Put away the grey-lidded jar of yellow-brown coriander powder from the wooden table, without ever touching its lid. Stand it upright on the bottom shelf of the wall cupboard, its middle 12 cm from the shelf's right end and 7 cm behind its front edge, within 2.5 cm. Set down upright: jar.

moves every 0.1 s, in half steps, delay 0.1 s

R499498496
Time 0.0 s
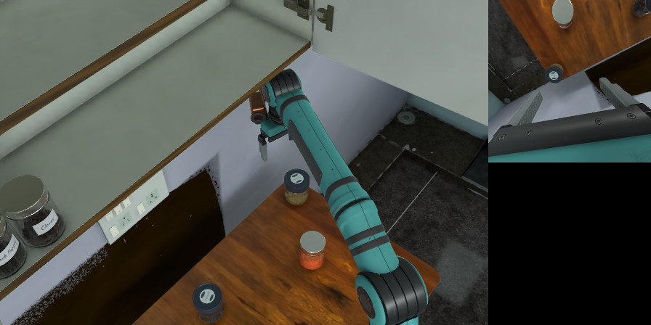C551 R513776489500600500415500447110

R502502498502500502500
R507508497505500503500
R516520497511502506500
R527534495518502511500
R538552495528500517500
R549566493535498522500
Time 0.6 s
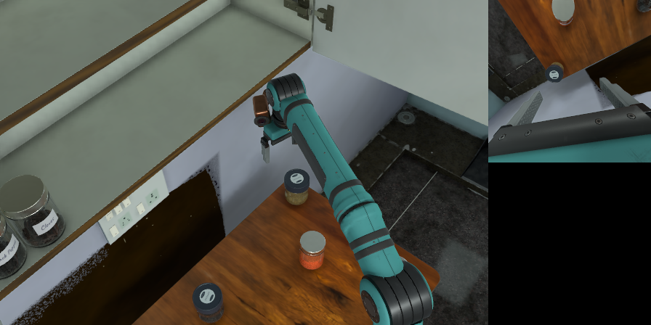C551 R516780489496600506415500447110

R556578493539494525500
R556584493542492529500
R554586496544488528500
R552586496544488530500
R552588496543486531500
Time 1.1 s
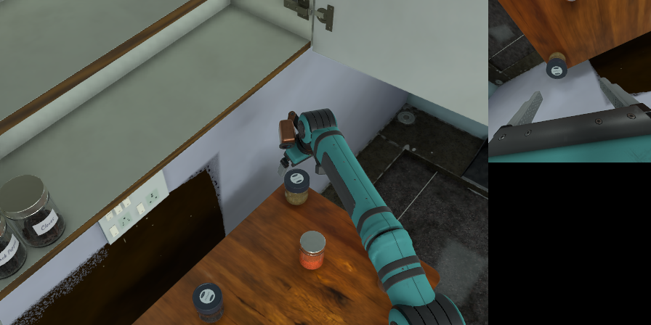C551 R527796488477592531418499443110

R550588496543488531500
R548590497541490531500
R545592500541494531500
R543588500541498531500
R537584503538502527500
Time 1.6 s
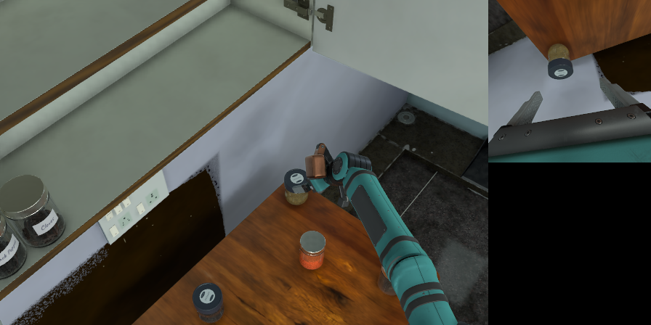C551 R535813488457575550423499436110

R533580504534504526500
R528580507531506523500
R525582512527506521500
R517584515523504516500
R509582517519504513500
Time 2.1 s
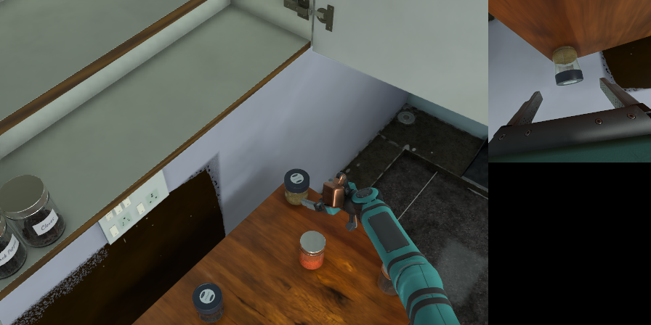C551 R541830489447553566422500437110

R501570516
R495558515507500505500
R492540512
R493526507
R494512503
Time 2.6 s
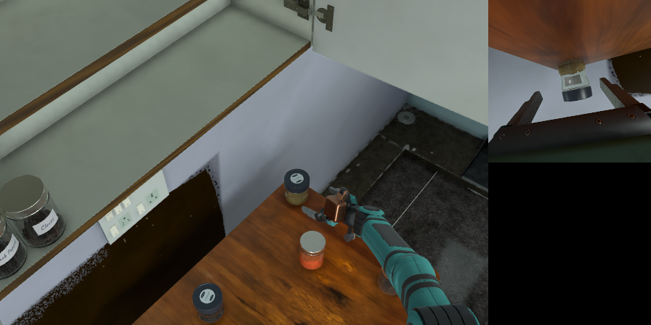C551 R542844493445544571421500438110

hold
hold
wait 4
R499494496
hold
hold
